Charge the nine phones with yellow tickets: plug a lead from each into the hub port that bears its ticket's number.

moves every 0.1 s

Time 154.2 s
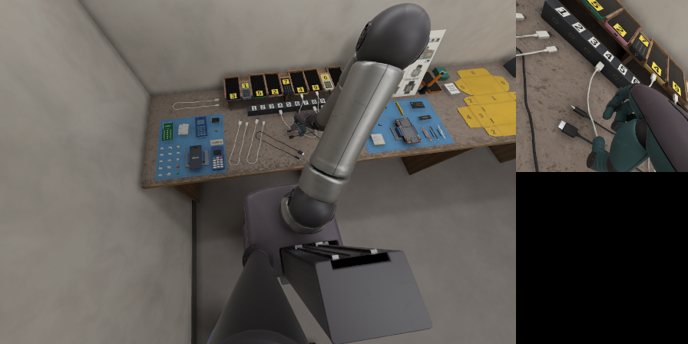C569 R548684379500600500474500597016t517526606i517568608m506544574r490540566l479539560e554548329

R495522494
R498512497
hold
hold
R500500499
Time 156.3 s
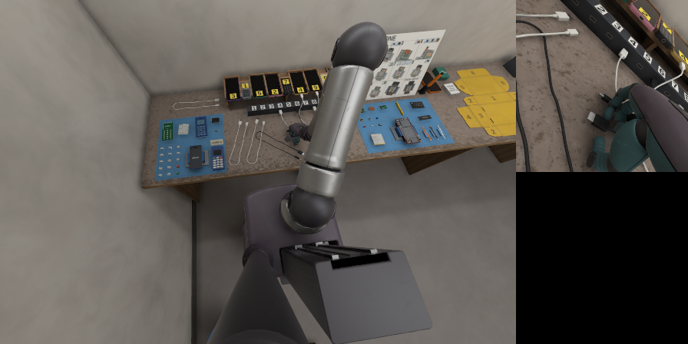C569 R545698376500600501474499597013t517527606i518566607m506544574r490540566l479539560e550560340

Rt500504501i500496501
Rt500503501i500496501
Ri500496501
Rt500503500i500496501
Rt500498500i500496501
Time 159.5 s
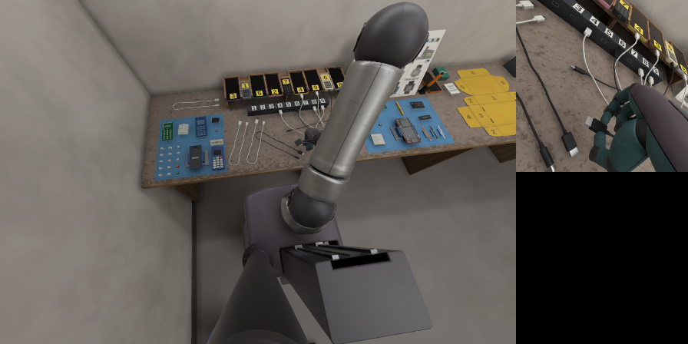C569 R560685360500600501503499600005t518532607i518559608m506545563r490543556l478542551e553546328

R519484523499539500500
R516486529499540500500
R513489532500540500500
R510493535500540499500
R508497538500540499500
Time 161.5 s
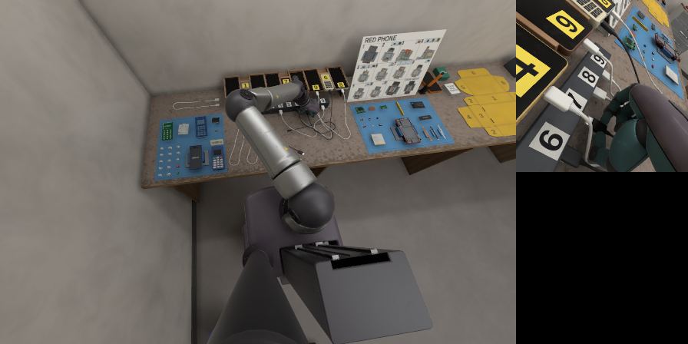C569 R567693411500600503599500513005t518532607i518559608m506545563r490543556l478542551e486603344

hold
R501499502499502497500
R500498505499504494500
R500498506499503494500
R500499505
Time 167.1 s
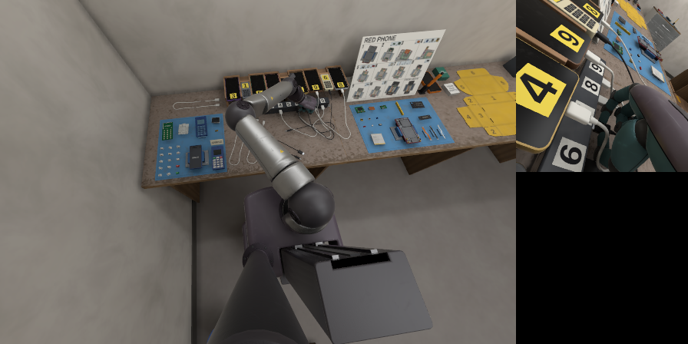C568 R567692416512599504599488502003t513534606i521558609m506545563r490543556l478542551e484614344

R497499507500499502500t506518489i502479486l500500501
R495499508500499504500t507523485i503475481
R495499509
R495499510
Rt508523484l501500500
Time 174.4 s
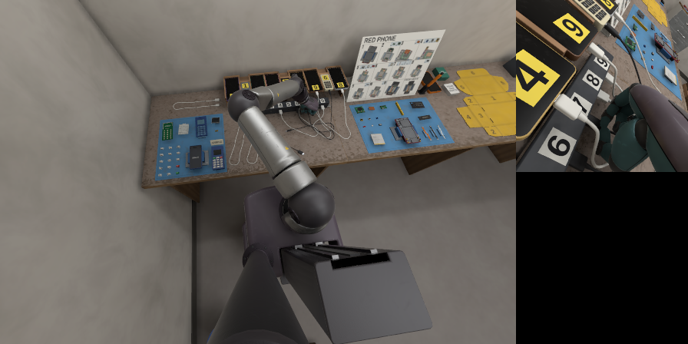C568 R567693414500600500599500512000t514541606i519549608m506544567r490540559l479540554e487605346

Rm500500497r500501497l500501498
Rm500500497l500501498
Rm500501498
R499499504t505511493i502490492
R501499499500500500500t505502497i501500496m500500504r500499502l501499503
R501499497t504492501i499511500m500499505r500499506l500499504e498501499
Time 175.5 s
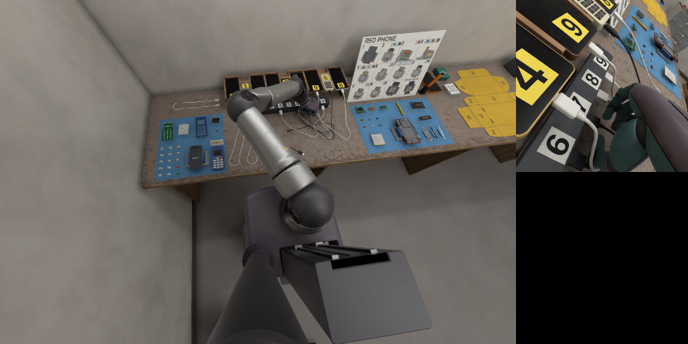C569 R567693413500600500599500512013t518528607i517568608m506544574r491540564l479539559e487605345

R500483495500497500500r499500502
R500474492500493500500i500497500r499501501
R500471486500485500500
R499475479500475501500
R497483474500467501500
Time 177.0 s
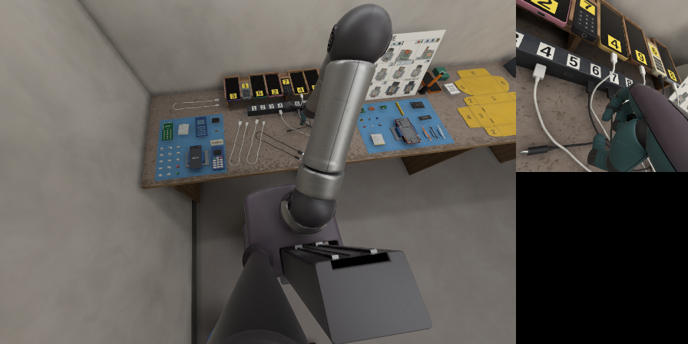C569 R556683394501600499521501598011t518529607i517565608m506544574r490540566l479539559e547550333

R483503486500460502500
R482507486500464502500
R481513486500471501500
R481518488500480501500
R482520490
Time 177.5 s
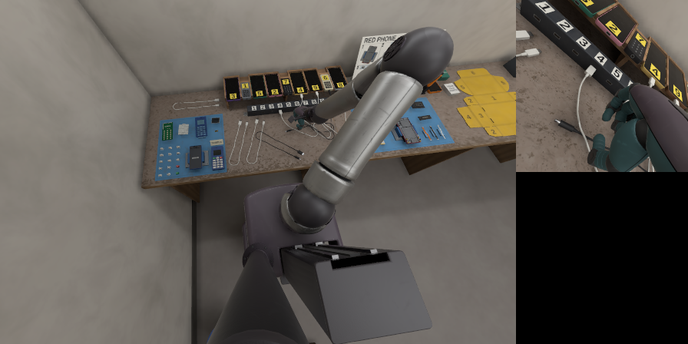C569 R548686390501600500475500597011t518529607i517565608m506544574r490540566l479539559e571555327

R487516493
R493510495
hold
hold
hold
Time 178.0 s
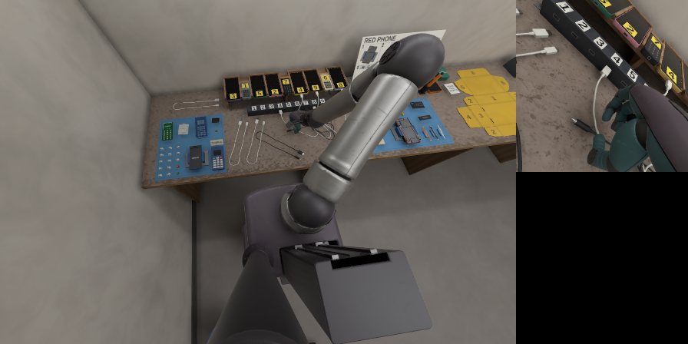C569 R545690388500600500472500596011t518529607i517565608m506544574r490540566l479539559e572558329

hold
hold
hold
R498499499
hold
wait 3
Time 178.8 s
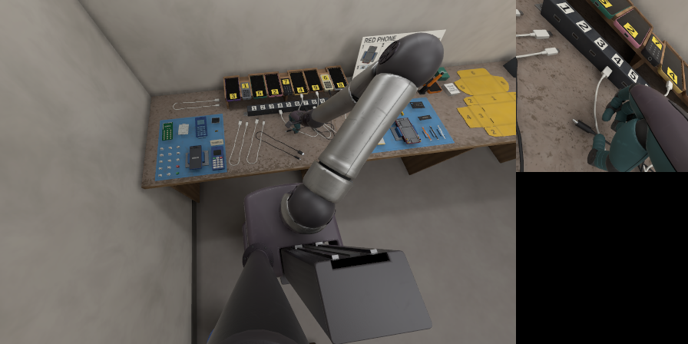C569 R544690388500600500472500596011t518529607i517565608m506544574r490540566l479539559e571558330

R496506498
R493512497501499500500
R492517497
R494517497
R496513498
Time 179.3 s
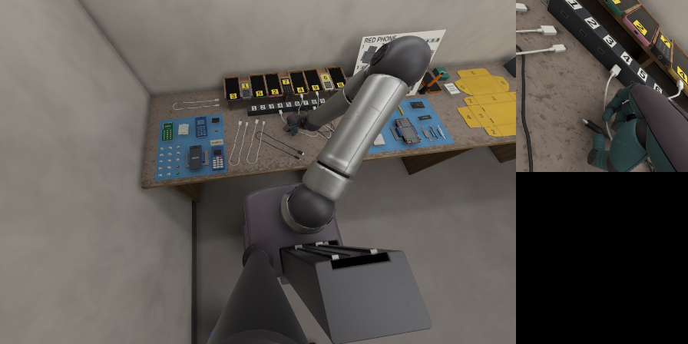C569 R542695387500600500471500596011t518529607i517565608m506544574r490540566l479539559e570561333

hold
R500504497
R501502494
R501502492
R501502491
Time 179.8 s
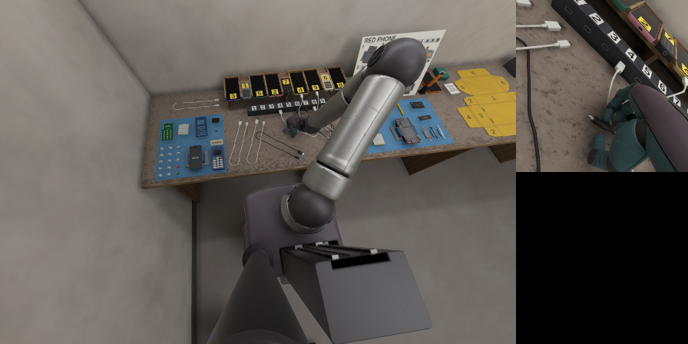C569 R542697386500600500471499596011t518529607i517565608m506544574r490540566l479539559e570563334

R501504493
R501506496
R500505498
hold
Rt500504500i501496500
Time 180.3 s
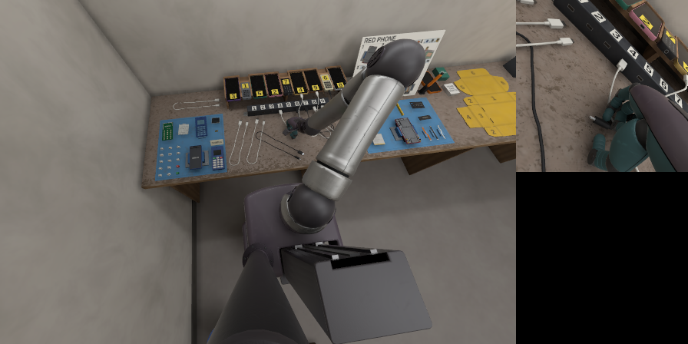C569 R542698385500600501471499596011t518529606i518565607m506544574r490540566l479539559e570564335

hold
hold
Rt500502501i500496501
Rt500502501
Ri500496501
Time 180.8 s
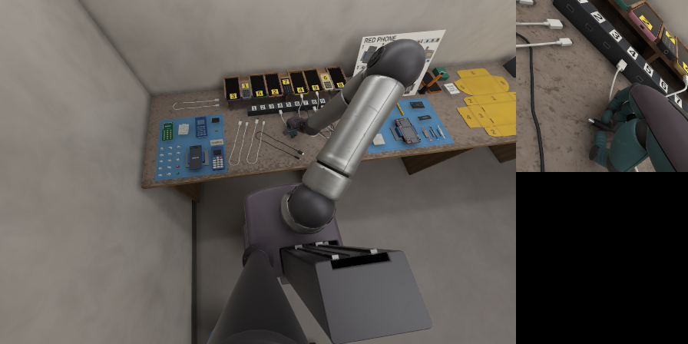C569 R542698385500600501471499596004t518533606i518561607m506544574r490540566l479539559e570564335

Rt500503500i500496500
Ri501495500
Rt500503500
Rt500501501i500501501
Rt500501499i500498499
Rt501505497i501494497m500500497r500500497l500500497
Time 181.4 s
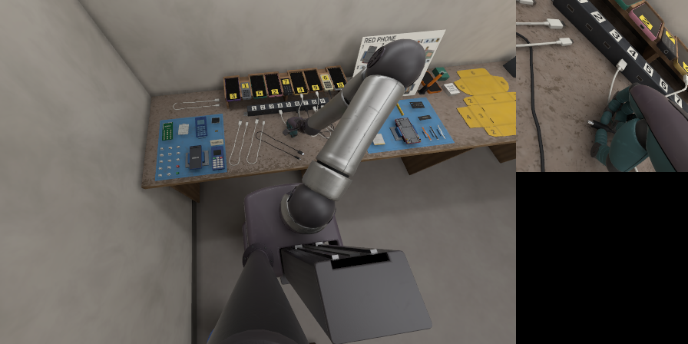C569 R542698385500600501471499596000t518536606i519558607m506544574r490540566l479539559e570564335

Rt501507496i501491496l501500497
Rm500500497r500500497
Rm500500497r500500497l501501498
Rt500507497m500500497l501500498
Rm500500497r500500497l500500498
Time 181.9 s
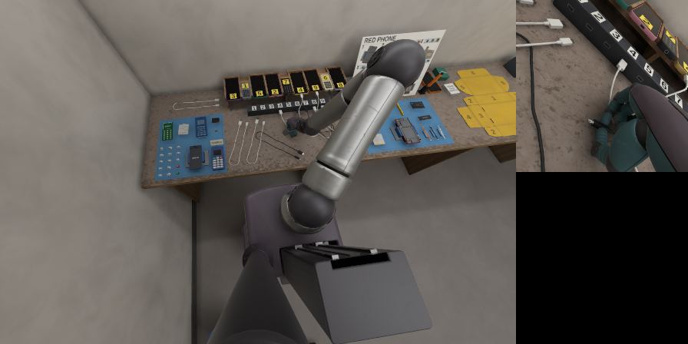C569 R542698385499600501471499596000t518537605i519557606m507544569r490540561l479540555e570564335

Rm500500497r500501497l500500498
hold
R499500497m500500497r500501498l500501498
R497495498
R488491497499503500500
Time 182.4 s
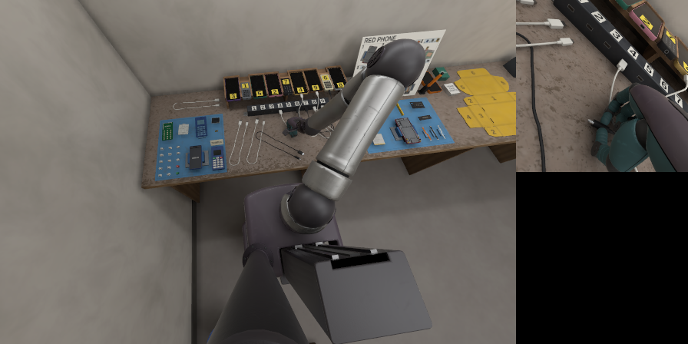C569 R542698385499600501471499596000t518537605i519557607m507544564r490541558l478541552e570564335

R475487496500508500500i502492496m500501498r500501498l500501499
R463485495500515499500
R455484495500524499500
R459482500500532499500
R472480507500537499500
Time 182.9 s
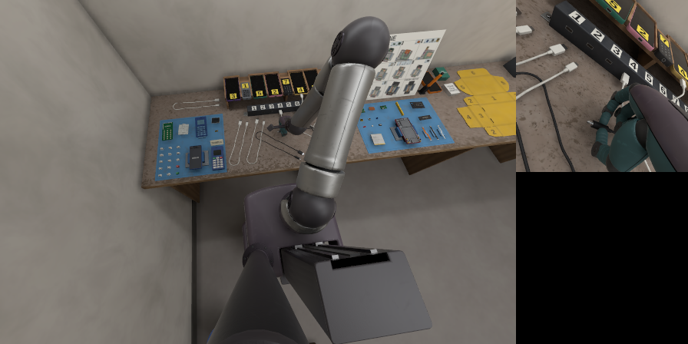C569 R530693383500600500489500599000t518537605i520556607m507545563r490542556l478542551e545556338

R486480512500539499500
R495480516500538500500
R498482516501535500500
R499485514501529500500
R500488512501522500500
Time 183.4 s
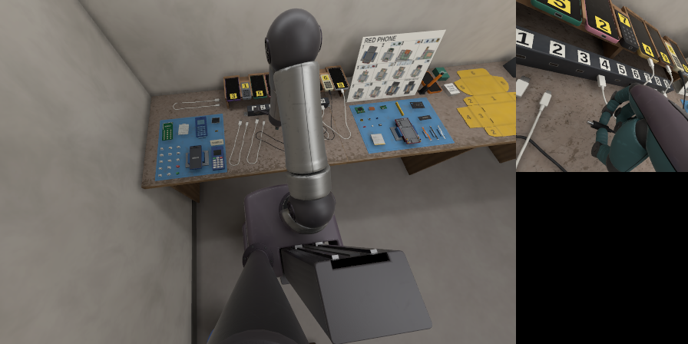C569 R526686389500600500542500591000t517537605i520556607m507545563r490542556l478542551e512551333

R501490510500518500500
R502491510501515500500e452513485
R501491511501514500500e475507492
R505490515502519500500e515497506
R513489520501528500500e540494516
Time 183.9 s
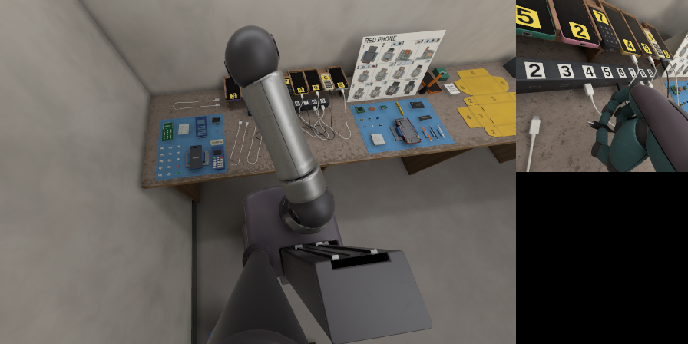C569 R526682394501600501562499578000t517537605i520556607m507545563r490542556l478542551e497554328

R520487525500536501500e548498522
R523486528499540501500e541506522
R524487532498540501500e533515525
R526490538499539501500e527525528
R526495541499533501500e522531530
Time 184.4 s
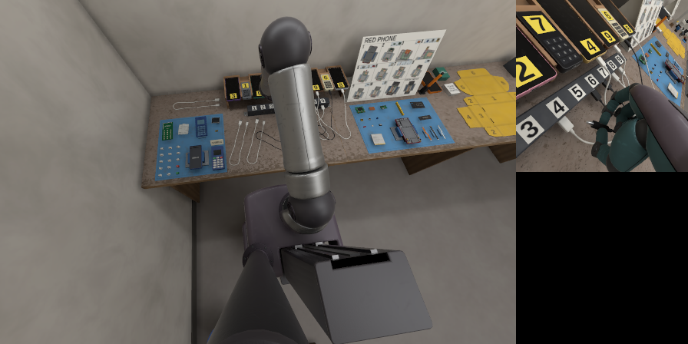C569 R535677406501600501593499537000t517537605i520556607m507545563r490542556l478542551e513557338

R524500541500525501500e517534528
R518503534502516501500
R511505526503509501500
R506504517504504501500
hold
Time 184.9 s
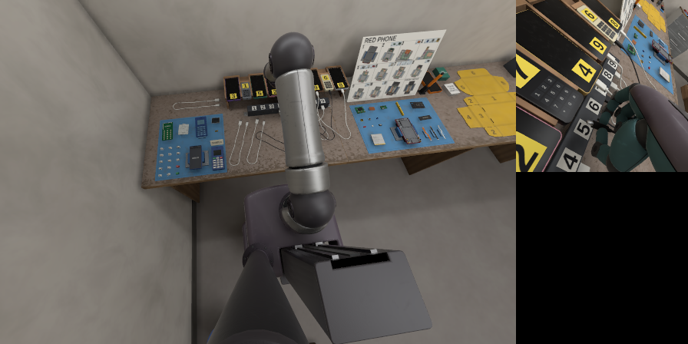C569 R541678420500600502599500513000t517537605i520556607m507545563r490542556l478542551e518567346

hold
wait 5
R501499499
hold
hold
R501499500499506500500
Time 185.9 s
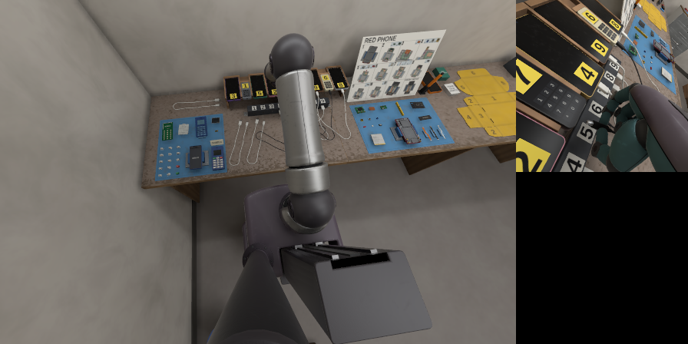C569 R542678421499600504599500513000t517537605i520556607m507545563r490542556l478542551e518568346

R500500500497512499500
R498500500496517499500
R498500500496518499500e508522512
R499499500497514500500
hold
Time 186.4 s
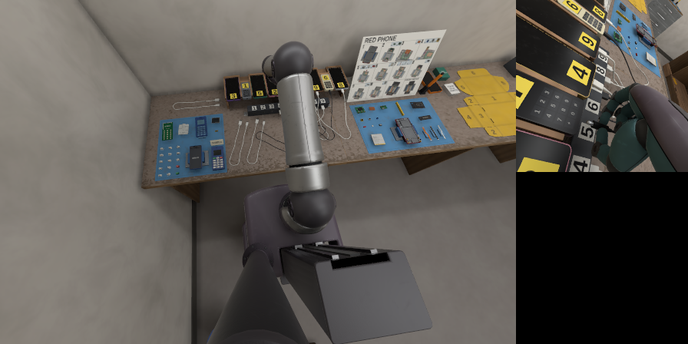C569 R541678421501600499600499492000t517537605i520556607m507545563r490542556l478542551e519574349

hold
hold
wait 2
R500500501
R500500503
R500500505
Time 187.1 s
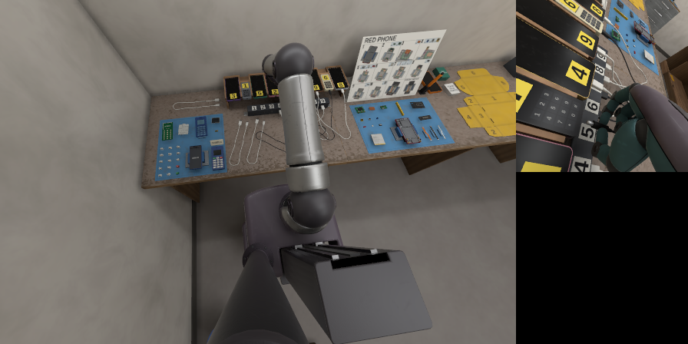C569 R541678421500600499600499491000t517537605i520556607m507545563r490542556l478542551e520575350

R500500505
R500500504
R500500502
R500499502
R500499502
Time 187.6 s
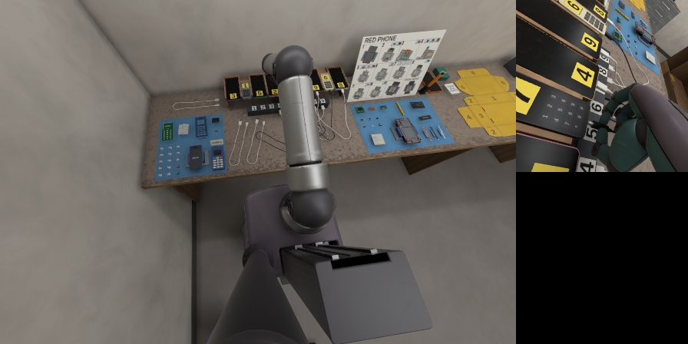C569 R541679423500600499600499491000t517537605i520556607m507545563r490542556l478542551e520577351

R500499502
R500499502
R500499502
hold
Rt502507497i500491496r499501500
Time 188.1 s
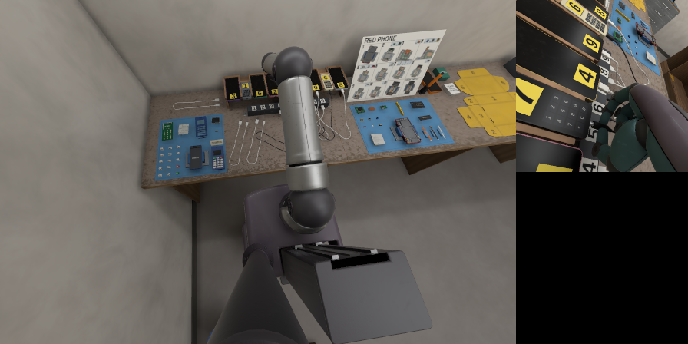C569 R541679424500600499600499491000t517537605i520556607m507545563r490542556l478542551e520578351

hold
hold
hold
R500499502t502509495i502490493
R500499504t503512494i503488492
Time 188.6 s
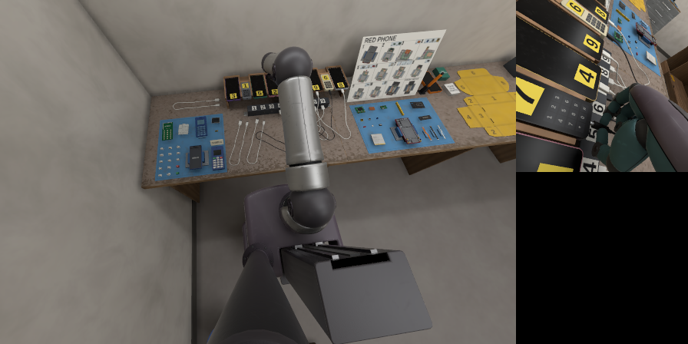C569 R541679425500600499600499491000t517537605i518556608m507545563r489543556l478542551e520578351

R499499505
R500500506t503513494i503487492e503508503
R500499506e507508504
R500499506e508507504
hold
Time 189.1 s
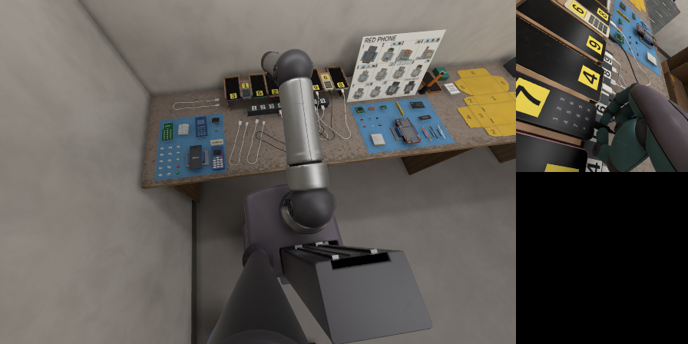C569 R540679426501600499600499491000t516538605i518556608m507545563r489543556l478542551e522580352

hold
hold
hold
R500499500t502506497i502492496
R501500498t501500500i500499500
Rt500498500i500502500
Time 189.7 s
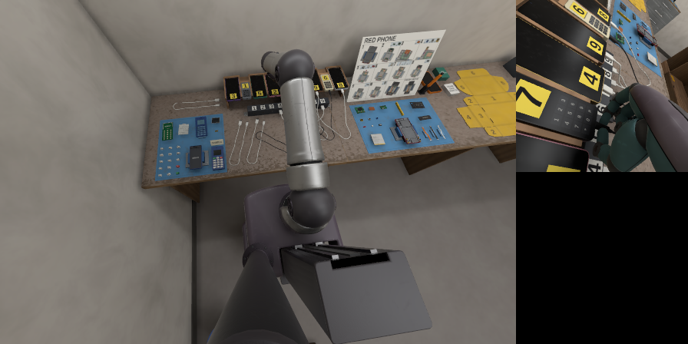C569 R540679427501600499600499491000t516538606i519557609m507545563r489543556l478542551e523580353

Rt500496500i499504499
R501500498t500491500i499510499m500499503r500499502l500500501
R501498498t501490501i499509499m500499507r500499504l500500503
R502493497t501495501i499505500m500498507l500499504
R502488494501500500500m500500506r500499506l501497504
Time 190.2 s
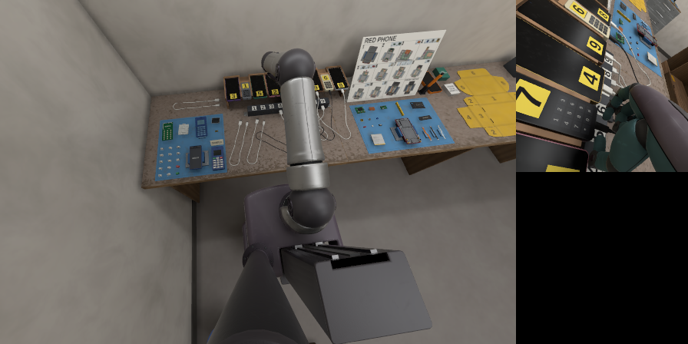C569 R540679426500600499600499491013t517527606i517567608m507543569r490542560l478541554e523579352

R503485483i500499500m500500505l501498504
R503486470r500499505
R499489455r500500502
R491494446501501501500r500500502l501500502
R472497449500502501500e484470480
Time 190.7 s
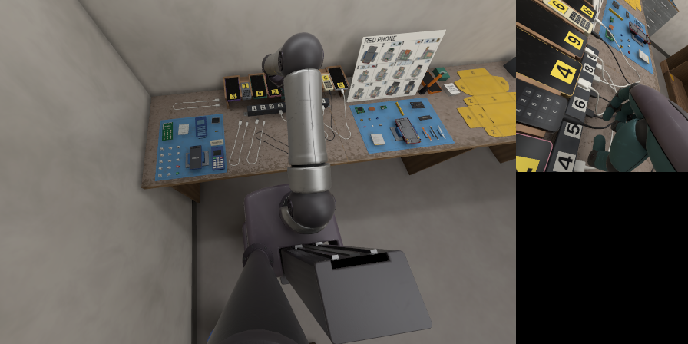C569 R541674416500600500600500491012t517528606i517566608m507543574r490540565l478539558e523566346

R454499459500503500500
R440499470499504500500
R435502475500504500500
R438511477500504500500
R445523478500503500500
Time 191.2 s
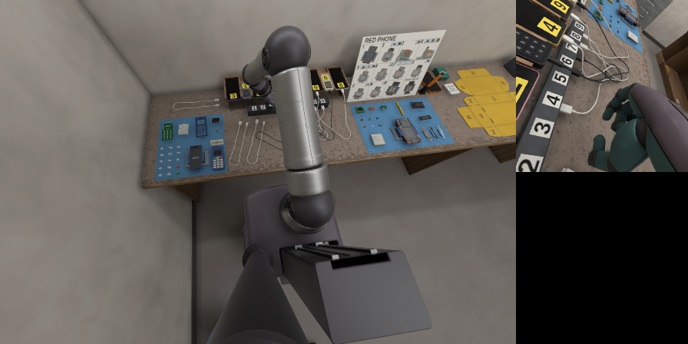C569 R518675401500600501599500486012t517528606i517566608m507543574r490540566l479539560e513562341

R460533482e474523506
R474538486e479526508
R486535490e485523507
R493528493e490519506
R497517495
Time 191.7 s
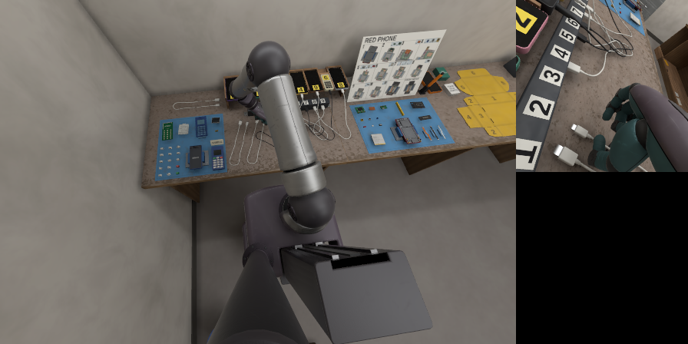C569 R507688396501600500599500485012t517528606i517566608m507543574r490540566l479539560e505571344

hold
hold
hold
hold
R503505504
R505511507500501500500
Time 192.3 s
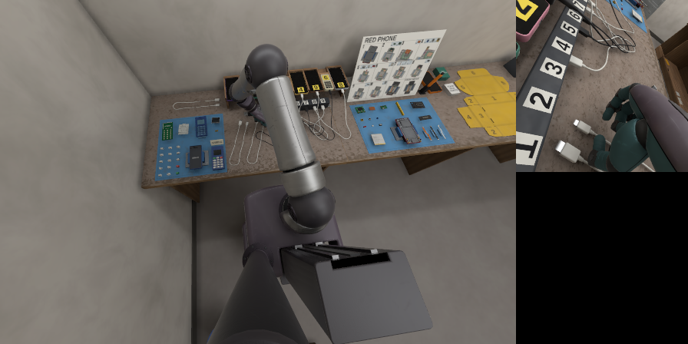C569 R506690395500600500599500485012t517528606i517566608m507543574r490540566l479539560e504572344

R506516508
R504516506
R503512503
R502508501
R506504499
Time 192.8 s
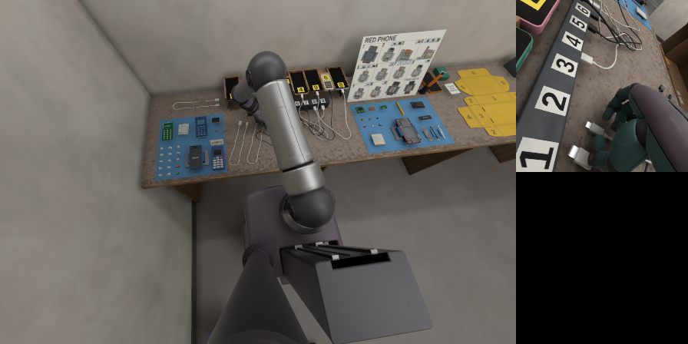C569 R507696398500600500599500484012t517528606i517566608m507543574r490540566l479539560e504578347

R510502499
R513502499
R514502499
hold
R506501499
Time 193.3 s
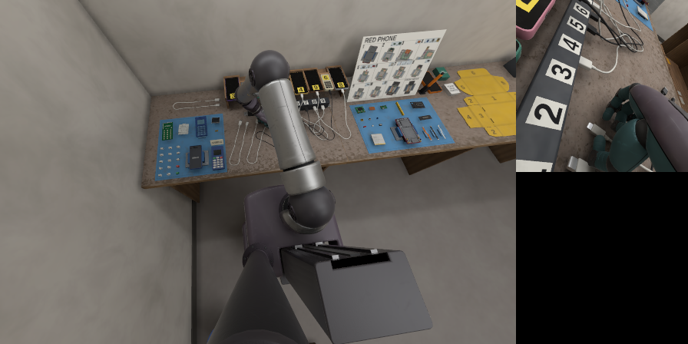C569 R511697398500600500599500484012t517528606i517566608m507543574r490540566l479539560e506577347

Rt501500500
hold
hold
hold
R501502499500503501500
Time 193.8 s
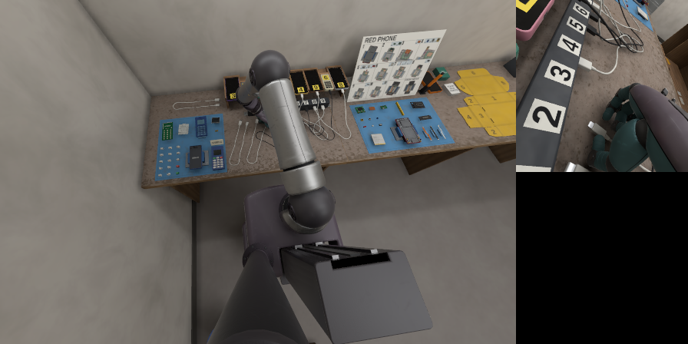C569 R512697398500600500599500484012t518528606i517566608m507543574r490540566l479539560e506577347

R501504499500506501500t500505500i501495500
R501505498
Ri501495500
R500503499499501500500i500496501
Ri500496501
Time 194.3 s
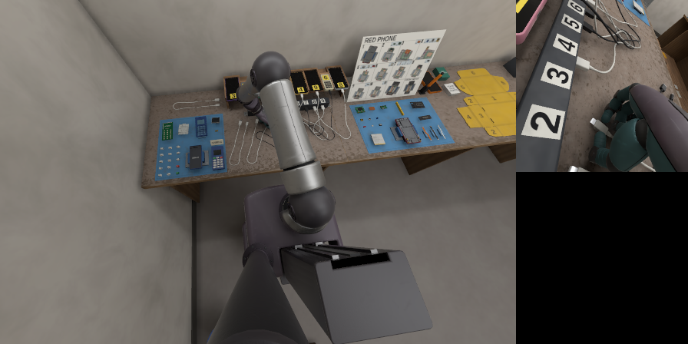C569 R512698398500600500598500479005t518532606i518561607m507543574r490540566l479539560e507579348

Rt500502500i500496501
Rt500503500i500496501
R499503498500500501500t500501500i500500501
Rt500502499i500497499r500500499l500500499
Rt501506497i501494497m500500497r500500497l500500497
